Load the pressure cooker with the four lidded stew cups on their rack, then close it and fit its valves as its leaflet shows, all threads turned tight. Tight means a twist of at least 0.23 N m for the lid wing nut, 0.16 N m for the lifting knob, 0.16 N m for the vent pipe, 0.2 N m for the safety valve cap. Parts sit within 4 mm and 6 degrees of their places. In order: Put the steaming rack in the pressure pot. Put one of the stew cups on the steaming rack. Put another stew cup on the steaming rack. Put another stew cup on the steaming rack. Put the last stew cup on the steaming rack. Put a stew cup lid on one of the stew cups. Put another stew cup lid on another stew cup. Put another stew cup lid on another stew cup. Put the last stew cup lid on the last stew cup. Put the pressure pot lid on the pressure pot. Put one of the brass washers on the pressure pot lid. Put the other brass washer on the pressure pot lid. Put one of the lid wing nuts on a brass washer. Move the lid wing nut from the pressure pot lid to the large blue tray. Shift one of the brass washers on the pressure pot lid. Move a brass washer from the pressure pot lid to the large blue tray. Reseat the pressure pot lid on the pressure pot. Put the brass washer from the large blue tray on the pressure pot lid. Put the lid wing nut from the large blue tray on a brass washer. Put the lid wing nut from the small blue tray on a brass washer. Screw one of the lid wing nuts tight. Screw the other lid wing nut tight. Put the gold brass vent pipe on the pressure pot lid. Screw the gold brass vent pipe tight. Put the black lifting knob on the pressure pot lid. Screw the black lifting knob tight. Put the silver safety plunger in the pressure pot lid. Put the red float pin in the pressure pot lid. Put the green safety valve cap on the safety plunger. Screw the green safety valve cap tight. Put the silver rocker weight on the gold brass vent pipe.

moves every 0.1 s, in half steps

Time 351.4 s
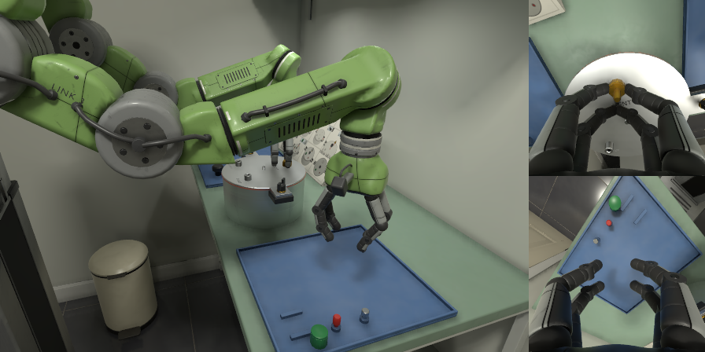C524 R537578366500600501414499550039t518472647i518527647m482528646r482472646e463527347 L512581458500600500503500400016t518516646i518484645m482495645r482504645e437531440

L497500508500556500500i502542472
L497498508500548500500i502542473
L497498503500528500500i502542473
L496498502500510500500i502542473
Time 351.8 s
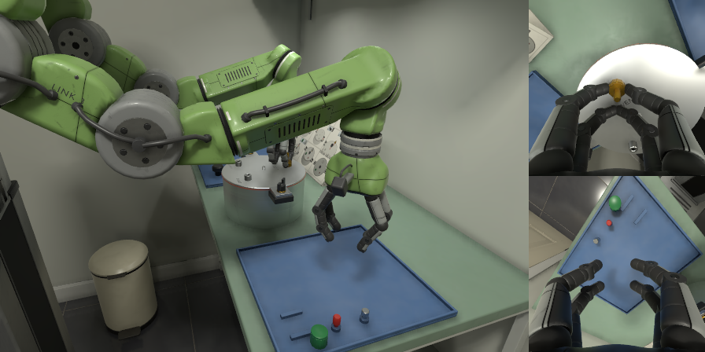C524 R537578366500600501414499550039t518472647i518527647m482528646r482472646e463527347 L512581459500600500467500405016t518516646i518484645m482495645r482504645e437530441

Li502542472
Li502542472
Li502542472
Lt500480491i502530485m500527483r500472483
L495498498502494499500t500495499i500508498m500507497r500493497
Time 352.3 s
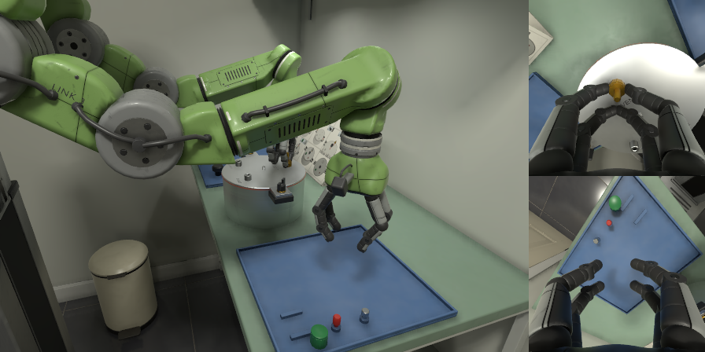C524 R537578366500600501414499550039t518472647i518527647m482528646r482472646e463527347 L512580459500600499465500406016t518516646i518483646m482495645r482504645e437529441

L495498498502490499500t500501500i500499500m500499500r500501500
L495498498500486500500t500501500m500499500
L495498498500482500500t500502499i500499499m500499499r500501499
L497498497500474500500t500502499i500499499m500499499r500502499
